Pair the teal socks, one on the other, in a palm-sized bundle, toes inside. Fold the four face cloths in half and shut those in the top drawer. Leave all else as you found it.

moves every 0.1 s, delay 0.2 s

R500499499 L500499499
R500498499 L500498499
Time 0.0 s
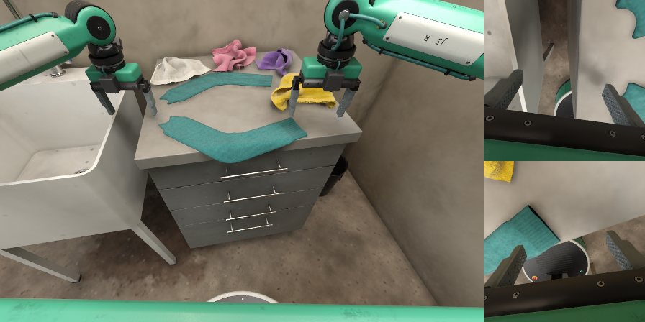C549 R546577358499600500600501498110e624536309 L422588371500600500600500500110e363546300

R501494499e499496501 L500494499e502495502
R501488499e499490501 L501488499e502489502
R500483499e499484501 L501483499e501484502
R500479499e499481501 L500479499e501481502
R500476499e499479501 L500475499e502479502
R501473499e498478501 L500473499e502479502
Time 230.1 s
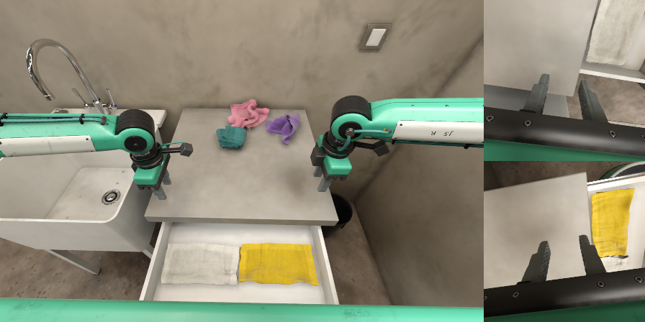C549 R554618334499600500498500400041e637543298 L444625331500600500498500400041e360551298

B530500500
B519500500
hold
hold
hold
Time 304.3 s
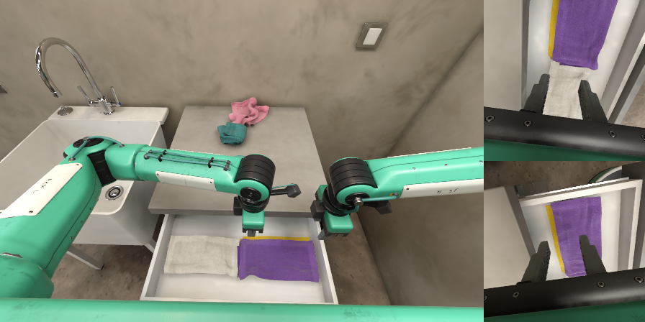C549 R553635309501600500498500400041e640554294 L506635310500600500498500400040e415589325

R499498497 B543500499
B535500499
R499498497 B525500500
B512500500
hold
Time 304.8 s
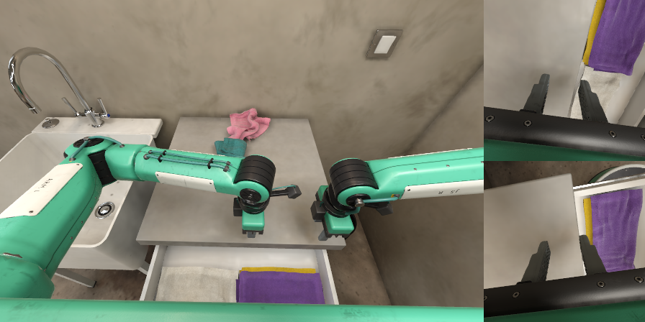C549 R553635307501600500498500400041e640554293 L506635308500600500498500400040e415589324

hold
hold
hold
hold
hold
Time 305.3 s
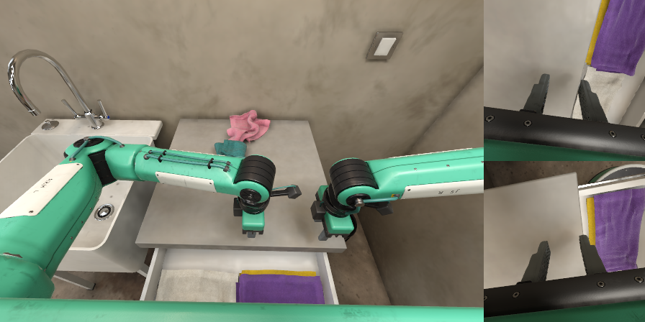C549 R553635308501600500498500400041e640554296 L506635309500600500498500400040e415589327

hold
hold
hold
R493495517 L487496504
R486492534 L475492508
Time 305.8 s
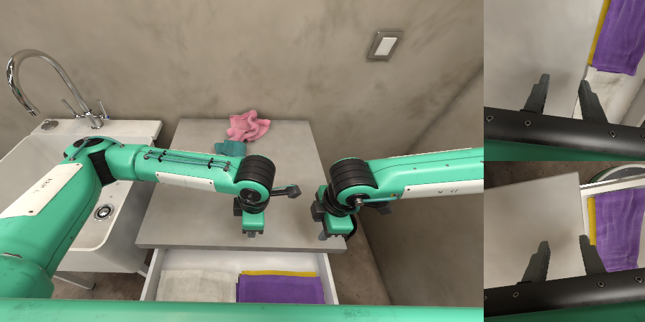C549 R553635308501600500498500400041e640554296 L506635309500600500498500400040e415589326

R481490541 L469490511
R482490540e479492521 L470490510500500500503
R484490540 L471489509
R485490540 L472489509
R484490540 L472490509
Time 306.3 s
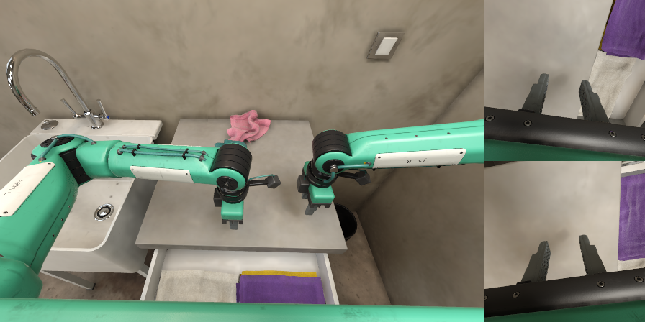C549 R547632324501600500498500400041e633551304 L495632313500600500498500400043e403586323

R484490540 L471491509
R484490540 L471490510
R484490540e474495518 L472490510500500500503
R484490540 L472490510
R484491540 L472490509
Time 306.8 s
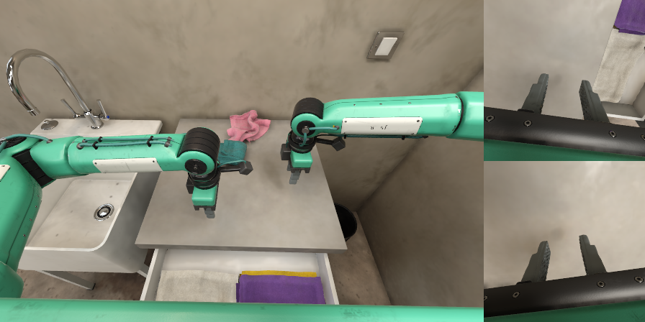C549 R537626349500600499498499400041e621549313 L478626319500600500498500400043e387580317

R482497539502500500500 L476492508
R481503538503500500500 L480494507
R480506538503500500500 L482495506
R480506539503500500500 L483495506
R480506538503500500500 L483495506
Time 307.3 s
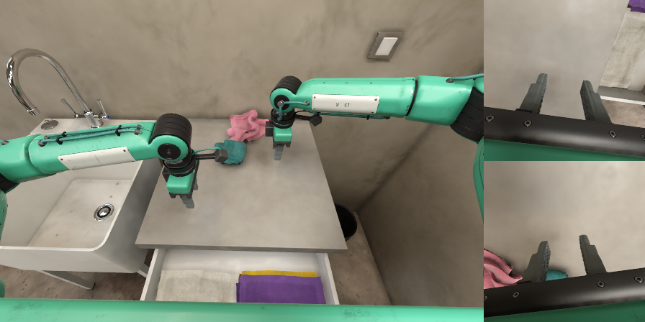C549 R528624370500600501498501400041e607549322 L465622324500600500498500400046e375576309

R481506538504500500500 L482494507
R481507538 L482494506
R480506539503500500500 L482495506
R480506539504500500500 L482495506
R482506536 L484495506
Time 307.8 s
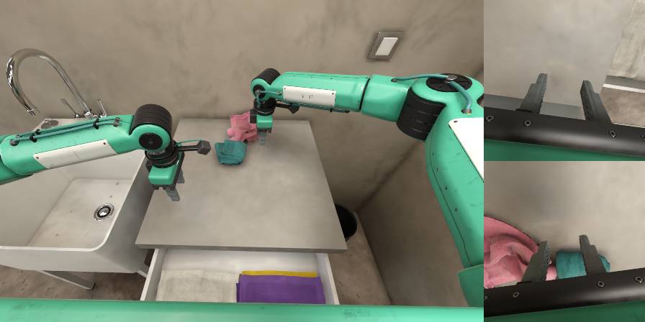C549 R517628392500600505498505400041e588554329 L455619328500600500498500400046e367573303

R489503522503499500500 L491496503
hold
hold
hold
hold
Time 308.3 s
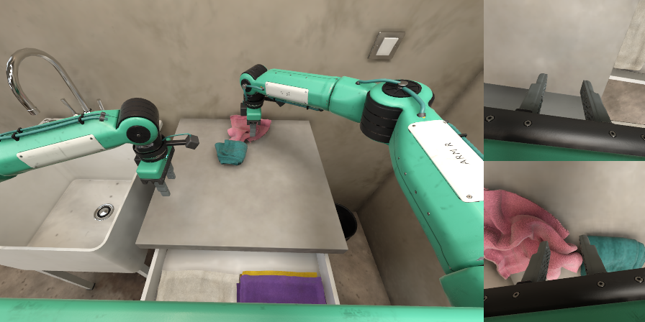C549 R511630404500600509499509400041e573558332 L450618330500600500498500400046e363572298

hold
R501500500
L501500499
R502499499 L502500499e501496502
Le501496502
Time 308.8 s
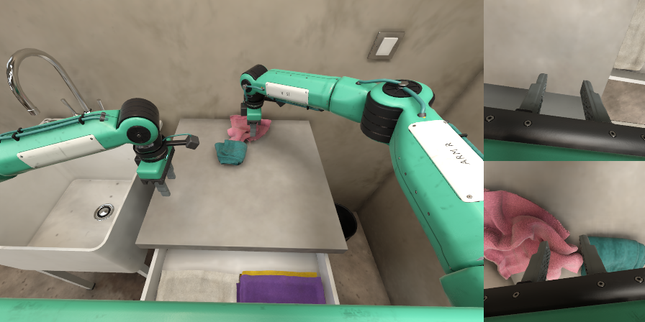C549 R511631404501600509499509400041e573558332 L449618330500600500498500400046e363572298

hold
hold
R502503498500494500500
R504508497500488500497
R505510497500486500500
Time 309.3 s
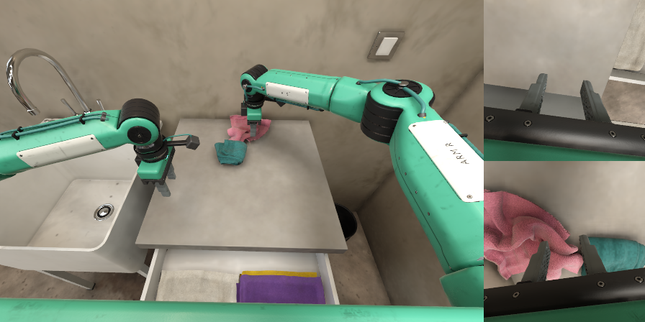C549 R511631404500600509500509400041e573558332 L450618330500600500498500400046e363571298

R505509497500486500500
R504509497500485501500
R504509497499485501500
R504509497499486500500
R504508497500487500500
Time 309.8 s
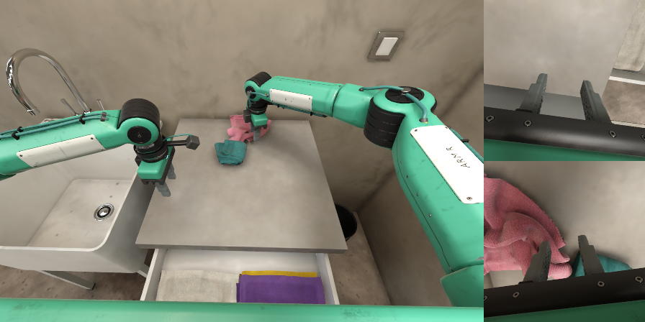C549 R513636403498600509526509404038e576562332 L450618330500600500498500400046e363571298

R503508498501492500500
R502508498
R500508498
R500507499500500500500
R499505502
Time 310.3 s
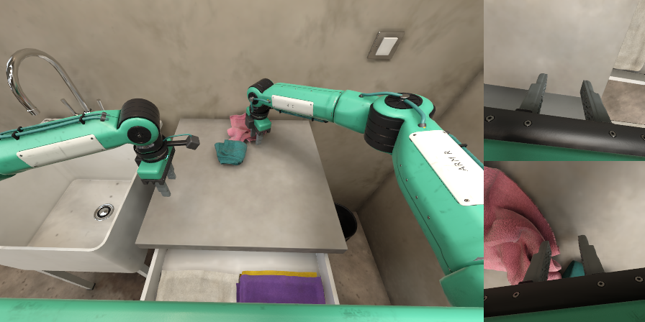C549 R514641403496600508540509409038e577565331 L450618330500600500498500400046e363571298

R499503505
R498502506
R497503506
R498504503
R501505500
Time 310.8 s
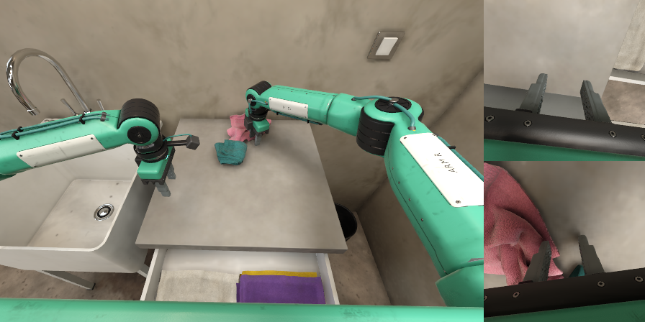C549 R513644405497600508540509409038e574567331 L450618330500600500498500400046e363571298

R501505499
R502505499
R502505499
hold
hold
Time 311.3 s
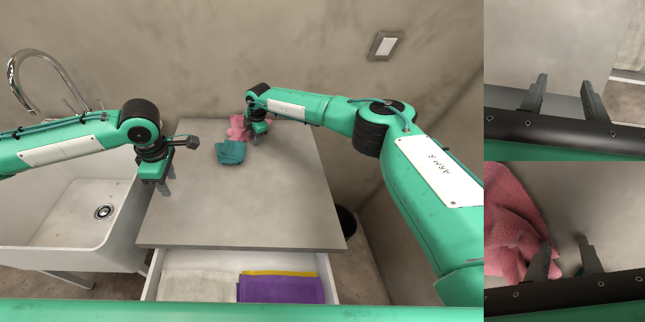C549 R512646406496600509540510409038e572569332 L450618330500600500498500400046e363571299

R505504498
R508504498 L501499500
R511504499499500499497
R512503498
R511503498
R511503498
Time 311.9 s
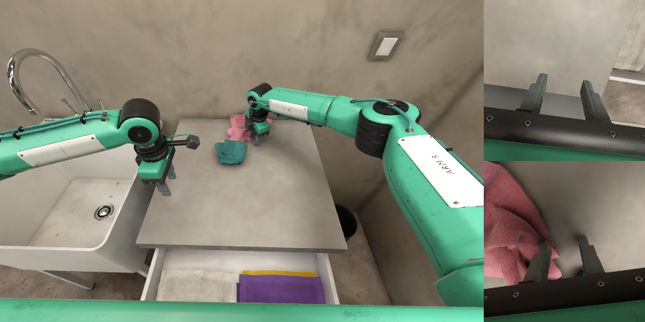C549 R514646407496599509541510409035e574568332 L450618330500600500498500400046e363571299

R515503497e504499500
R520503497
R522503497
R522503497
R522503496
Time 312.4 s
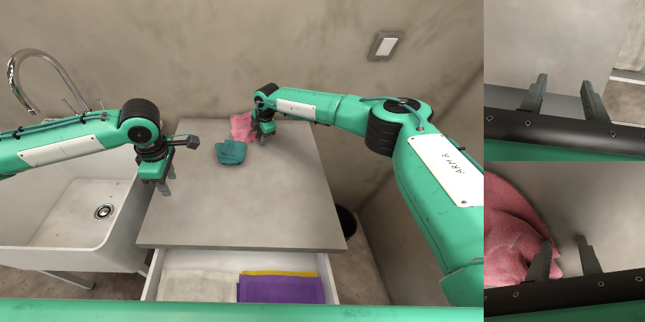C549 R519646406496599509541510409035e579567331 L450618330500600500498500400046e363571299

R522503496
R521503497
R522503497
R521503497
R520503497
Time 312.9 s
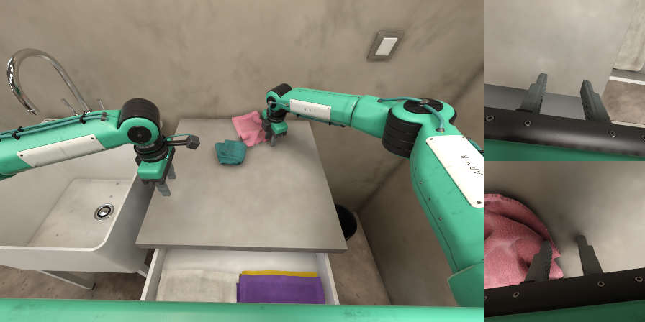C549 R530646405496599509541510409035e588566329 L450618330500600500498500400046e363571299

R514503497
hold
hold
hold
R502491498499500499506
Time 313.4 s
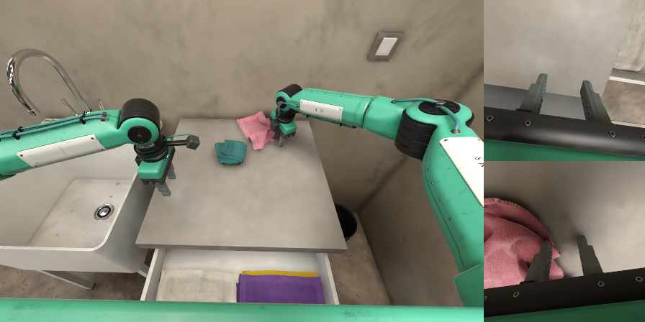C549 R537646405496599509541510409035e593566328 L450618330500600500498500400046e363571299

R502479498499500499511
R501471499
R502470497 L502499500
R511476489499501500500 L512499510
R520484481498502499500 L523499520500499500500
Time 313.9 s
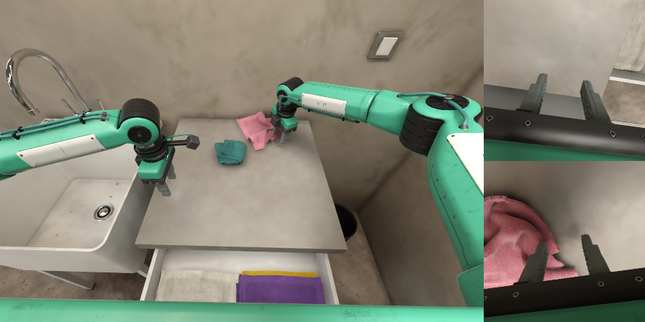C549 R537639404496600508541509409046e594562327 L450618330500600500498500400046e363571298

R525487478497503499500 L530499526
R525487477497503499500 L531499527500499500500
R524487477498502499500 L529499526
R524486477498502499500 L528499525501499500500
R524486477497503499500 L528499525501499500500
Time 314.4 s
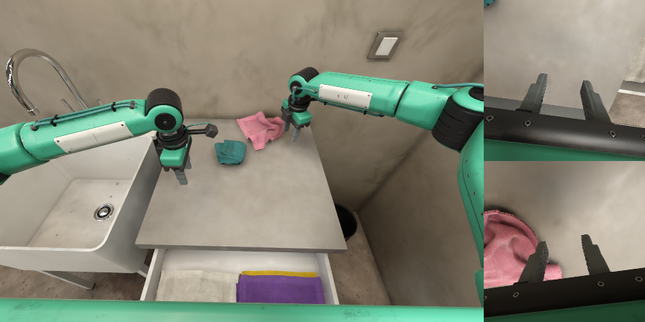C549 R546629396498600505537506407046e606556322 L461618341500600499499499400046e374572309

R523486477497502500500e520489487 L528499525
R523487477497502500500e520489486 L528499526501499500500
R523488477498502499500e521495485 L529500526
R519491477e519498486 L531504526501498500500
R515496478e516498487 L533510525502497500500
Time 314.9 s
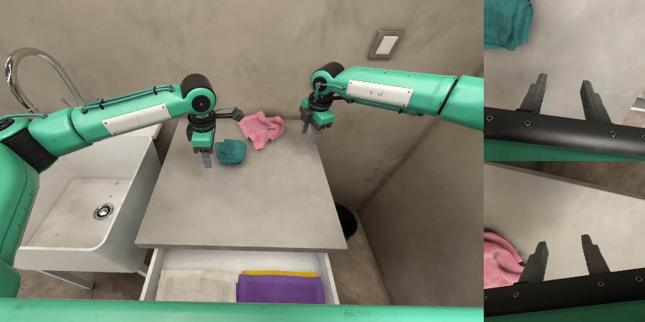C549 R558622385499600502534502406046e620549314 L474618354500600499501499400046e390572321

R513497479 L534512525503497499500
R512496478 L533512526503497499500
R513496477 L533512526502497500500
R513497478 L534512525502498500500
R513497478 L534512525503498500500
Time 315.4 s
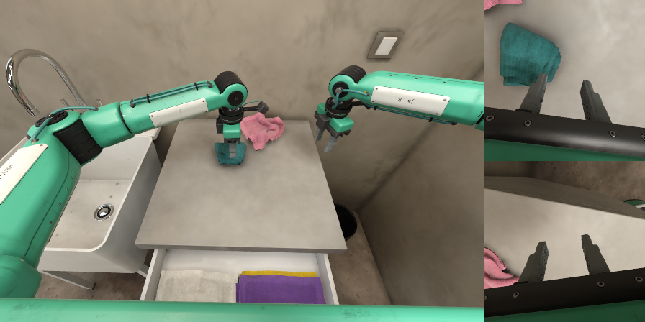C549 R568620372500600501533501406046e631548305 L493623370500600502506502400046e410574328

R512496478 L533512526503497500500
R512496478 L533511526503497500500e548499504
R511497480 L531510524503497499500e545498502
R506498487 L519506515
hold
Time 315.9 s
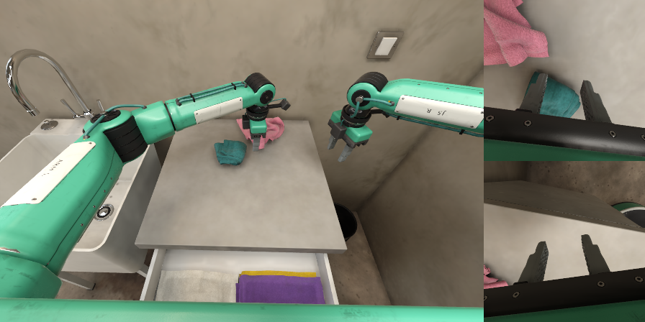C549 R574619362500600501533501406046e640548295 L510630383499600505510505401046e433575332

R498498499
hold
hold
hold
L501499498
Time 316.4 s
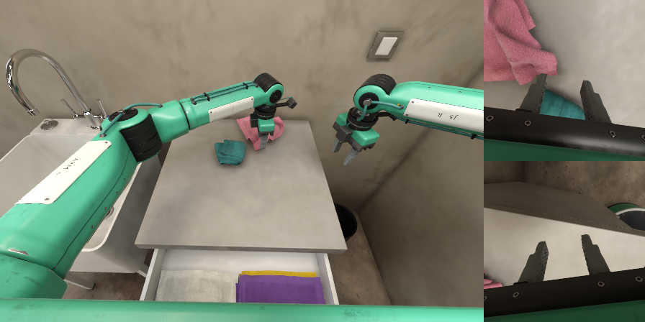C549 R577618358500600500533500406046e642548293 L517632389499600507512507401046e440575332

hold
hold
hold
L497506503501499500497
L496513507501497500496
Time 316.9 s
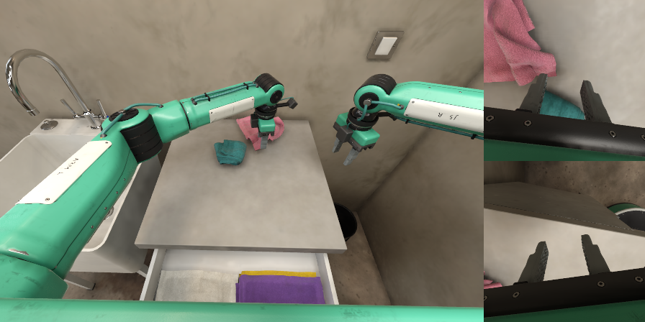C549 R577618358500600500533500406046e641548293 L517632389499600507512507401046e440575332

L496517508500497500500
L496517508501497500500
L496517509501497500500
L496516508501497500500
L497513504
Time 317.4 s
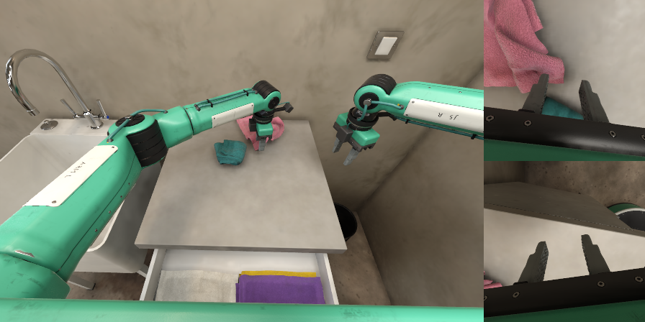C549 R577618358500600500533500406046e641548293 L515640393499600508517508402042e442578331

L498510500501499500497
L499509499
L499508499
L499505499
hold
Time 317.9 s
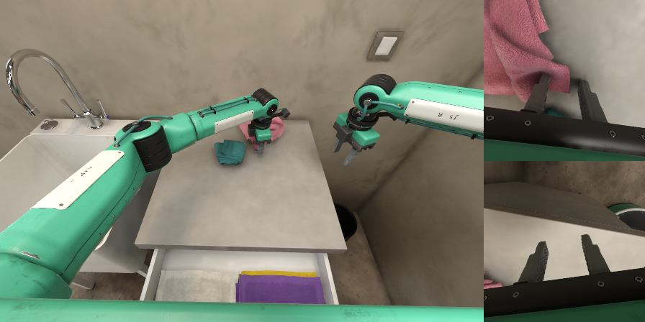C549 R577618358500600500533500406046e641548293 L515647395498600509519509402039e444581331

hold
L498501499499500500495
L498501499499500500489
L499501500
L499502500500500500494
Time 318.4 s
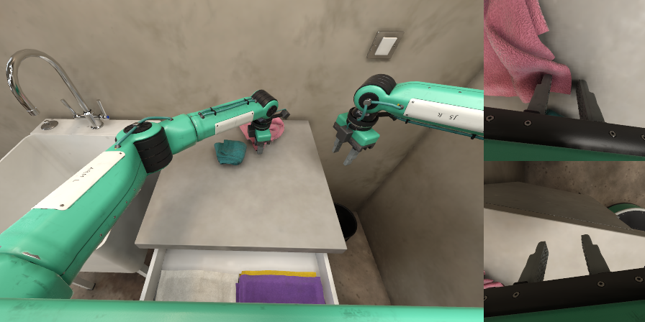C549 R577618358500600500533500406046e641548293 L515647395499600509519509402029e444582331

hold
R499499499 L498502499499500500494
L498502500
L498502500499500500494
L498502500
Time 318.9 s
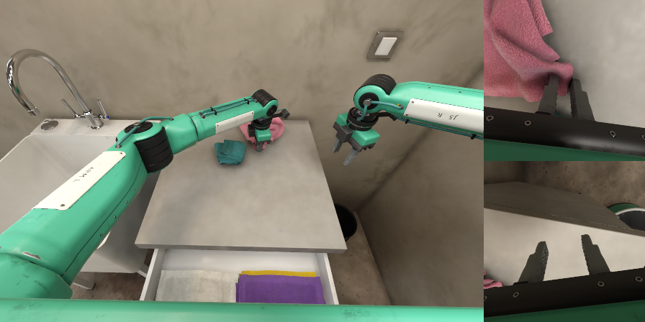C549 R577618358500600500533500406046e641548293 L515647396499600509519509402017e445582331

L498503500499500500497
hold
hold
L498503500
L498503501
hold
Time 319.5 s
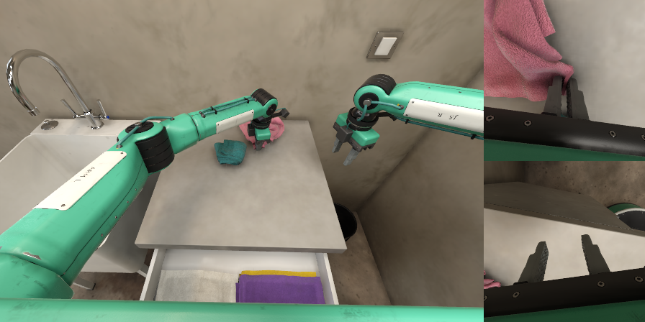C549 R577618358500600500533500406046e641548293 L515647397499600509519509402008e445582331

hold
hold
L503496493499501500500
L508488488498502500500
L510482485498502500495
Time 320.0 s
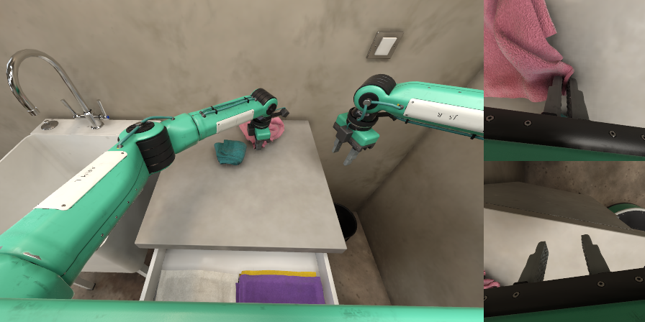C549 R577618358500600500533500406046e641548293 L515647397499600509519509402008e446582331

R500498498 L510481483498502500500e503490502
R505497495500501500500 L511486480498503500500
R511496494 L512492477498505500500
R514496493 L513496475498505499500
R513496493 L513497476498504499500
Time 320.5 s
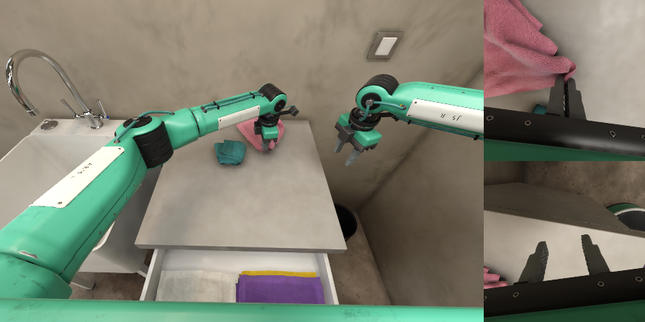C549 R579618357500600500532500405046e642548292 L521640388499600505514505401003e446579331

R512496493 L512496476498504500500
R512496493 L513496475498505500500
R513496493 L513496475498505500500
R513496494 L511496475498505500500
R508497496 L505497472498504500500
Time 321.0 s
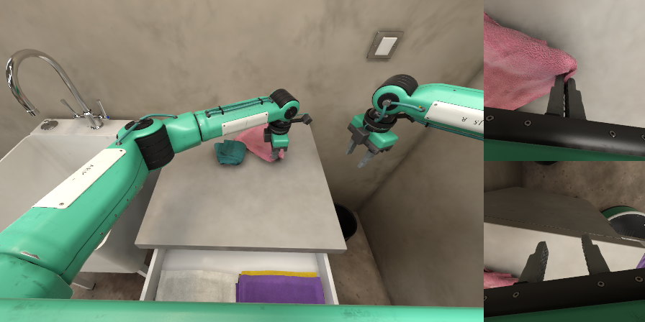C549 R586616354500600500532500405046e647549285 L528639377500600502506502400003e446580331

L499499470499503499500e490504500
L496500469500503499500e487504500
L495499469500503500500e489503500
L496499468499503500500
L497499468499503500500
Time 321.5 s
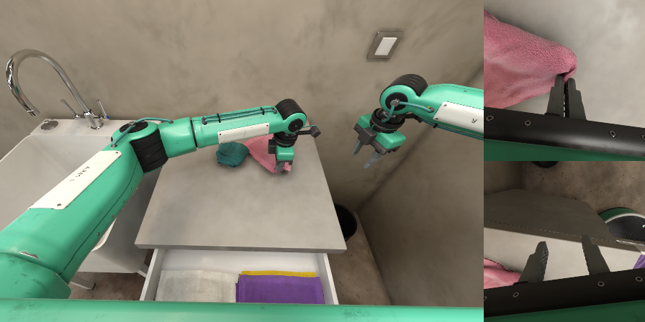C549 R589616353500600500532500405046e649549282 L530638361501600501499501400003e442582331

L496499468500503500500
L496499469500503500500
L496500469499503500500
L496500468499503500500
L496499468500503500500
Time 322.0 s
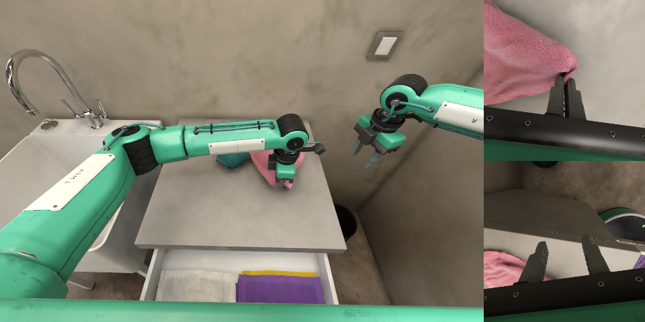C549 R589616353500600500532500405046e648549282 L529638346501600500494501400003e437584330

L494499470500504500500
L485499475500508501500e488499500
L475498480500513500500e478496500
L470497482500515500500
L469497483499515500500
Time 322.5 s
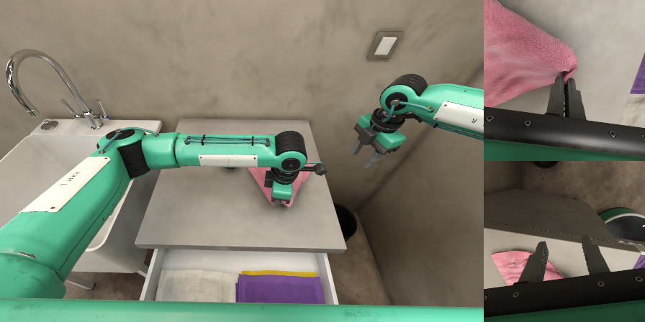C549 R589616353500600500532500405046e648549282 L524638329500600500483500401003e433586330

L470497483499516500500
R499499498 L470497484500516500500
R493500497 L471498490500513500500
R486501495 L471498497500510501500
R482501495e493496511 L471498501500509501500
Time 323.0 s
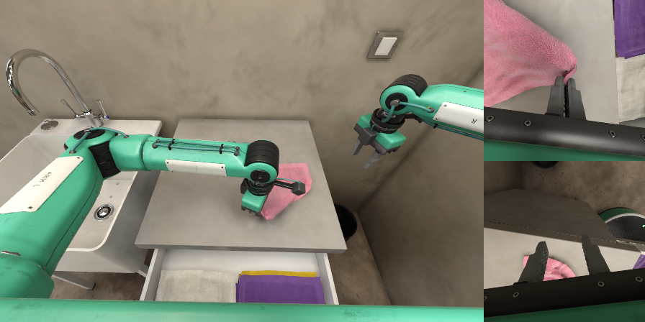C549 R589616353500600500532500405046e649549282 L509637321501600500456501410003e417584328

R482501495 L471498501500510500500
R483501494 L472499501500510500500
R483502493 L472499501500509500500
R483501495 L472498501500509500500
R483501495 L472498501500509500500
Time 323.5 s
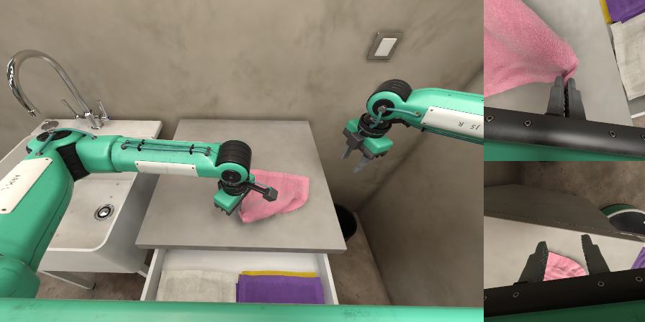C549 R581618350500600500532500405046e647549286 L494637321500600500440500420003e403582324

R483501494 L472498501500509500500
R484501495 L474498501500509500500
R490500497 L483499500500506500500
hold
hold
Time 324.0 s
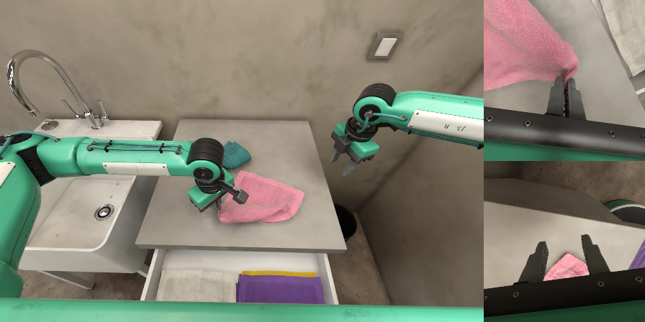C549 R572619348500600500532500405046e644549290 L480636322500600500428500430003e388579318

hold
hold
hold
R498499498 L498499500
R498498498
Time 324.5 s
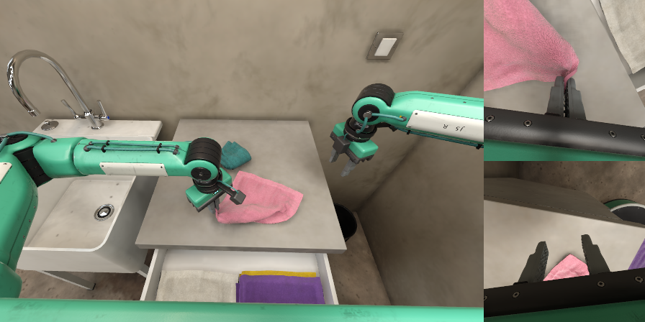C549 R572619348500600500532500405046e643549291 L479636322500600500428500431003e386579317

hold
hold
hold
L497505495
L495510492
R499499499 L494512490
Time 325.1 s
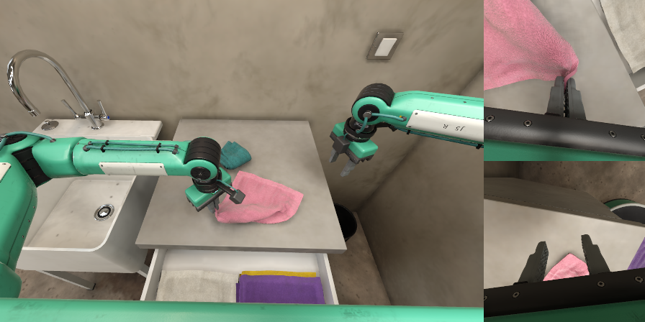C549 R572618348500600500532500405046e643549291 L479636322500600500428500431003e386579317

L495511491500500500512
L495507493
L496502494500500500519
L496500495
L496497495500500500508
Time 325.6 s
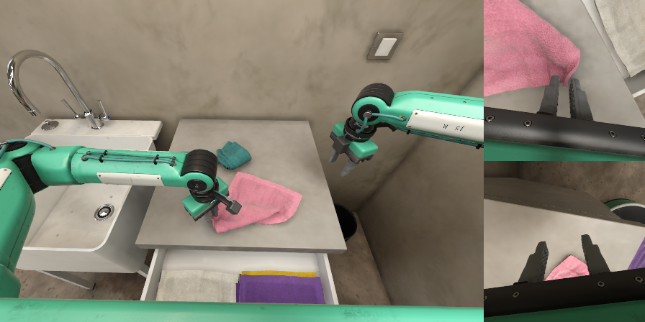C549 R572618348500600500532500405046e643549291 L477641319500600500428500431015e384582315

L496488497
L496478499500500500508
L496473500
R498500499500501500500 L498474503e498482504
R491505497499507500500e494500508 L506484515500497500500e507488508
